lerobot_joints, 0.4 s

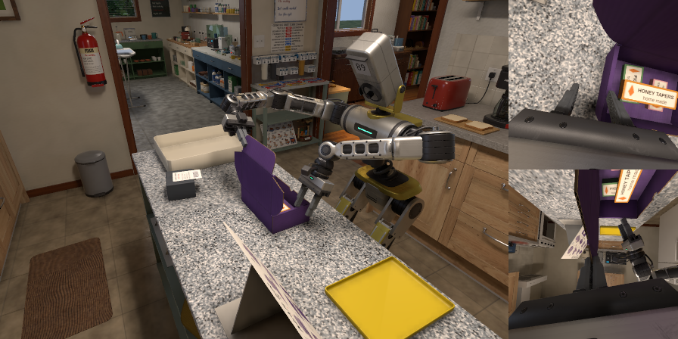R joints 105 33 -98 56 -22 67 94, 596 -90 1096, 11 89 -45, -96 -1 -27, 2. L joints 119 36 -119 109 -97 64 74, 501 144 931, 43 0 -90, 1 -100 0, 52. Torso joints 331. Base. Camera 1037 826 1529, -41 -78 -47, -89 46 -1
{"right_j1.pos": 105.2, "right_j2.pos": 32.8, "right_j3.pos": -98.4, "right_j4.pos": 56.1, "right_j5.pos": -22.4, "right_j6.pos": 67.1, "right_j7.pos": 93.9, "right_grip.pos": 2, "left_j1.pos": 118.6, "left_j2.pos": 36.5, "left_j3.pos": -118.8, "left_j4.pos": 109.3, "left_j5.pos": -96.9, "left_j6.pos": 63.9, "left_j7.pos": 74.4, "left_grip.pos": 47, "t1.pos": 331.4, "forward.pos": 0.0, "left.pos": 0.0, "turn_left.pos": 0.0}

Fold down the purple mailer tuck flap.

{"right_j1.pos": 103.3, "right_j2.pos": 42.3, "right_j3.pos": -95.3, "right_j4.pos": 74.0, "right_j5.pos": -28.2, "right_j6.pos": 50.1, "right_j7.pos": 81.5, "right_grip.pos": 0, "left_j1.pos": 118.3, "left_j2.pos": 36.2, "left_j3.pos": -119.0, "left_j4.pos": 109.0, "left_j5.pos": -96.9, "left_j6.pos": 64.0, "left_j7.pos": 74.3, "left_grip.pos": 47, "t1.pos": 331.2, "forward.pos": 0.1, "left.pos": 0.0, "turn_left.pos": 0.0}
